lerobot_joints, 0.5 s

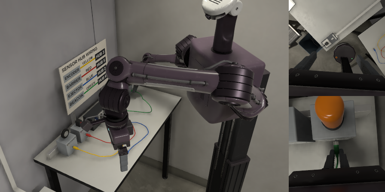R joints -32 45 46 53 -51 -22 56, 183 -749 51, 23 -23 -95, -72 -69 0, 13. L joints 138 30 -129 85 -84 41 133, 526 228 500, 0 0 -100, 0 -100 0, 110. Torso joints 925. Base. Camera 651 844 1146, -26 -78 -57, -95 32 0
{"right_j1.pos": -31.6, "right_j2.pos": 44.9, "right_j3.pos": 46.3, "right_j4.pos": 53.3, "right_j5.pos": -50.8, "right_j6.pos": -22.0, "right_j7.pos": 55.5, "right_grip.pos": 12, "left_j1.pos": 137.8, "left_j2.pos": 29.8, "left_j3.pos": -129.0, "left_j4.pos": 84.9, "left_j5.pos": -83.9, "left_j6.pos": 40.7, "left_j7.pos": 133.0, "left_grip.pos": 100, "t1.pos": 925.3, "forward.pos": 0.0, "left.pos": 0.0, "turn_left.pos": 0.0}

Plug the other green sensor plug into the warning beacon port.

{"right_j1.pos": -29.7, "right_j2.pos": 46.0, "right_j3.pos": 45.1, "right_j4.pos": 51.0, "right_j5.pos": -49.7, "right_j6.pos": -21.4, "right_j7.pos": 54.6, "right_grip.pos": 0, "left_j1.pos": 137.6, "left_j2.pos": 29.4, "left_j3.pos": -129.0, "left_j4.pos": 84.5, "left_j5.pos": -83.9, "left_j6.pos": 40.8, "left_j7.pos": 133.0, "left_grip.pos": 100, "t1.pos": 925.3, "forward.pos": -0.1, "left.pos": 0.2, "turn_left.pos": 0.0}
